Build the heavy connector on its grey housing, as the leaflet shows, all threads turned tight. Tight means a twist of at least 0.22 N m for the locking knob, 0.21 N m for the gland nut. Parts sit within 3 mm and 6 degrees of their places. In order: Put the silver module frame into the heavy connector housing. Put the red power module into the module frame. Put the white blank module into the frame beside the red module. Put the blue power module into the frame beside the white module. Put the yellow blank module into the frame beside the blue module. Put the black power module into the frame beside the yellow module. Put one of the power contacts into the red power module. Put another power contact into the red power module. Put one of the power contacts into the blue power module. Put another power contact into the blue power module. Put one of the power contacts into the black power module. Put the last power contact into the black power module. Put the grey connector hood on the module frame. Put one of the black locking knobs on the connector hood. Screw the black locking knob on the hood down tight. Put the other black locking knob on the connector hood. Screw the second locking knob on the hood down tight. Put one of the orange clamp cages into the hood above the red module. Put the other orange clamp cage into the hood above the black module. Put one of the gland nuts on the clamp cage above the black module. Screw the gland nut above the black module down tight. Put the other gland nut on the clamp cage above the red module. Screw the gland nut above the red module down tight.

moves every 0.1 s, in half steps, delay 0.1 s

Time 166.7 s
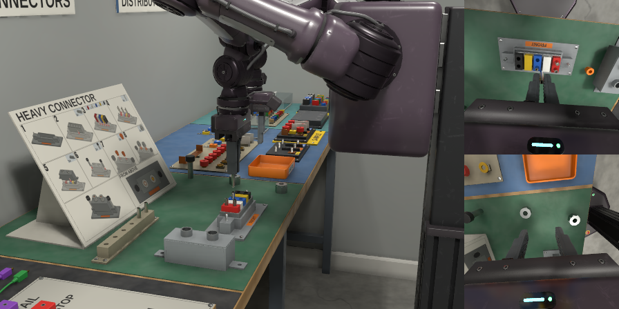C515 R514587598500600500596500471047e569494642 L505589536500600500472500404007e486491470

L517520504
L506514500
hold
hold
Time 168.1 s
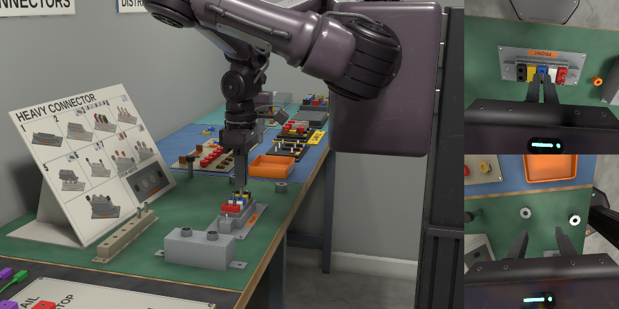C515 R514587598500600500596500471047e569494642 L508597538500600500472500404007e484496475

hold
hold
L501510497
L501520497
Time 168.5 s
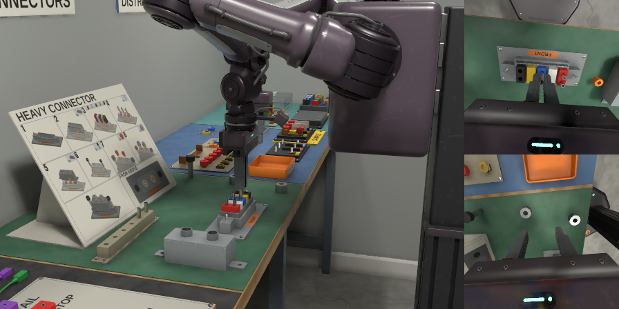C515 R514587598500600500596500471047e569494642 L508597538500600500472500404007e484497475

L501524497
L503522497500500500500
L501516497
L501508497
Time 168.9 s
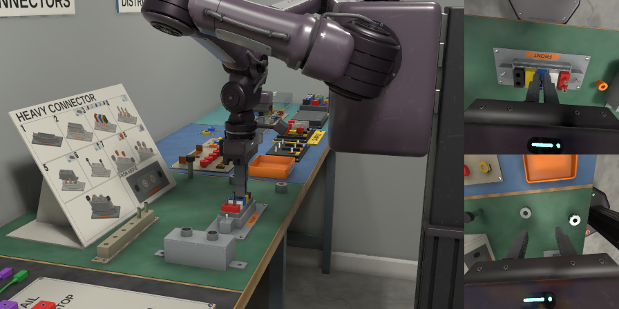C515 R514587598500600500596500471047e569494642 L508602537500600500472500404007e483500477

hold
hold
L501500497500500500510
L501500497500500500508
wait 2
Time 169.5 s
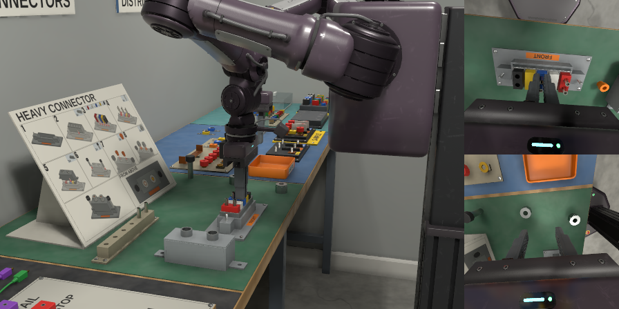C515 R514587598500600500596500471047e569494642 L508603538500600500472500404007e483500477

hold
hold
hold
hold
R493488503 L503480497
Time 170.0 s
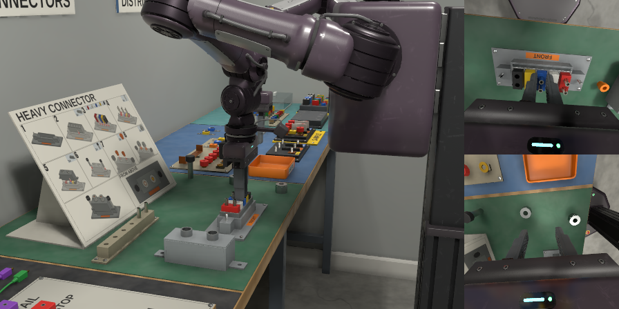C515 R514587598500600500596500471047e569494642 L508603537500600500472500404015e483500477

R479480512 L499460496500500500506e506472489
R460482524 L474460493
R443490535 L448472488
R425498546 L422486481
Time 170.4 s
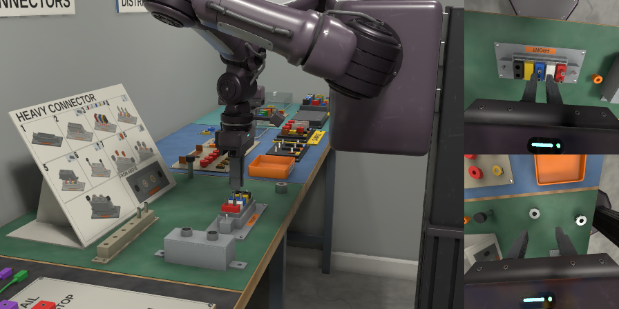C515 R506584604500600500596500471047e565493641 L503596536500600500472500404015e484495472

R413504553e448492477 L405498476
R419508550e445492474 L401504476
R432508541 L403506475
R450508532 L403508475
